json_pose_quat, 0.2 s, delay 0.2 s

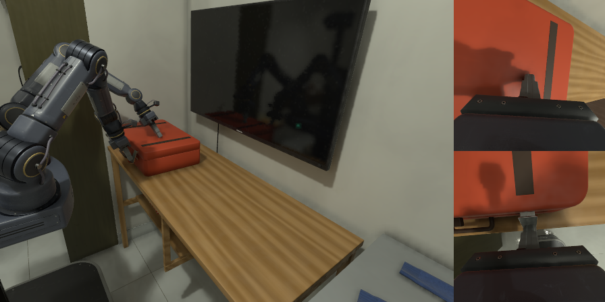R 435 93 79, 34 -1 -94, -2 -100 0, 0. L 611 154 141, 37 -40 -84, -2 -90 43, 0. Base. Camera 112 -996 581, 59 71 -39, 78 -62 6
{"right": {"position": [0.435, 0.093, 0.079], "rotation": [0.002, 0.985, -0.008, 0.175], "gripper": 0.000}, "left": {"position": [0.611, 0.154, 0.141], "rotation": [0.217, 0.958, 0.031, 0.187], "gripper": 0.000}, "base": [0.000, 0.000, 0.000]}

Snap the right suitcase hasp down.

{"right": {"position": [0.449, 0.092, 0.067], "rotation": [0.002, 0.984, -0.009, 0.176], "gripper": 0.004}, "left": {"position": [0.609, 0.153, 0.136], "rotation": [0.214, 0.959, 0.031, 0.185], "gripper": 0.001}}
